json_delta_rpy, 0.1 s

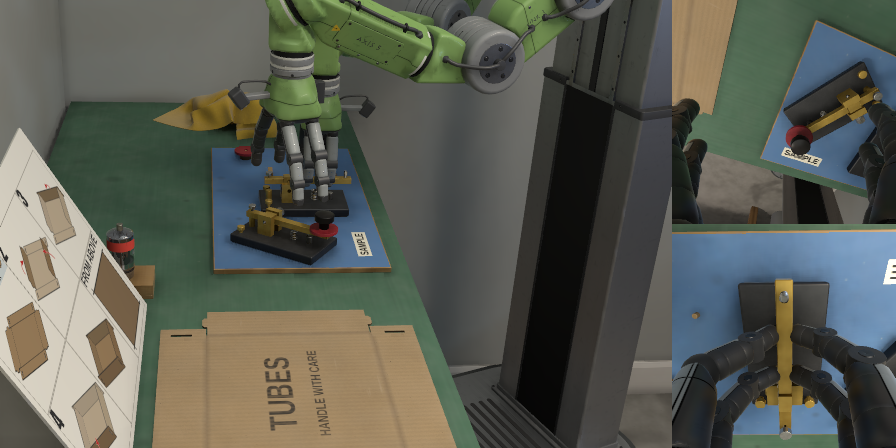R 466 -45 66, 0 0 -100, 32 95 0, 6, tips 18 -10 146, 18 12 147, -18 11 146, -18 -11 146. L 608 148 167, 0 0 -100, 0 -100 0, 126, tips 18 74 147, 18 -74 147, -18 -74 147, -18 74 147. Base. Camera 1149 1320 705, -42 -80 -43, -89 45 5

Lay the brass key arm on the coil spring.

{"right": {"position": {"x": -0.1, "y": 0.2, "z": -1.9}, "grip": 0.00}}
